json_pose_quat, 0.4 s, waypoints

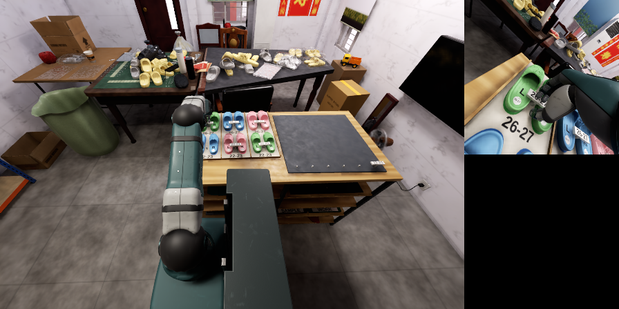R 100 -744 62, 0 -4 -100, 3 -100 4, 26, tips 15 25 125, 21 66 125, 4 66 124. Base. Head -90 50. Camera -61 100 746, 0 -65 -76, -100 0 0
{"arm": {"position": [0.100, -0.744, 0.062], "rotation": [0.018, 1.000, 0.016, 0.001], "gripper": 0.026, "thumb": [0.015, 0.025, 0.125], "index": [0.021, 0.066, 0.125], "middle": [0.004, 0.066, 0.124]}, "base": [0.000, 0.000, 0.000], "head": [-1.570, 0.872]}

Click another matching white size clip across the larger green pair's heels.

{"arm": {"position": [0.095, -0.720, 0.087], "rotation": [0.002, 1.000, 0.016, 0.000], "gripper": 0.035, "thumb": [0.015, 0.024, 0.125], "index": [0.021, 0.074, 0.127], "middle": [0.004, 0.074, 0.127]}, "base": [0.000, 0.000, -0.001]}
